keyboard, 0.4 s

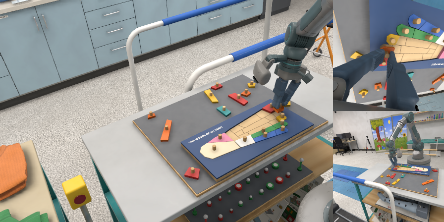R 328 642 884, -21 97 -8, -91 -22 -35, 11. Base. Camera 1508, -6 58 81, 99 11 0

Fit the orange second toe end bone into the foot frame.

> a2 x2
